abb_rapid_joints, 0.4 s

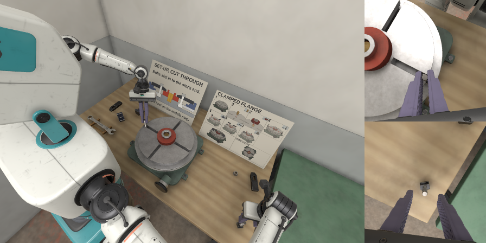R joints 91 95 -93 89 90 -88 -31, 340 -602 108, 1 0 -100, 42 -91 0, 48. L joints 116 23 -125 89 -39 69 85, 419 62 154, -31 -25 -92, -64 77 0, 10. Torso joints 370. Base. Camera 59 -430 862, 53 36 -77, 61 -79 6
T_ROB_R: MoveAbsJ [91.4,95.2,-92.8,89.3,89.9,-88.3,-30.6], vmax, fine, tool0;
T_ROB_R: g_MoveTo 48.1;
T_ROB_L: MoveAbsJ [115.9,22.6,-124.6,89.0,-38.6,69.1,84.6], vmax, fine, tool0;
T_ROB_L: g_MoveTo 10.4;
Set_torso [370.4];
Set_base [0.0,0.0,0.0];

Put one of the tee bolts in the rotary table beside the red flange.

T_ROB_R: MoveAbsJ [91.5,95.2,-92.8,89.4,89.9,-88.3,-30.5], vmax, fine, tool0;
T_ROB_L: MoveAbsJ [113.4,13.7,-121.8,82.3,-36.9,68.7,87.8], vmax, fine, tool0;
T_ROB_L: g_MoveTo 0.0;
Set_base [-0.2,0.0,0.0];
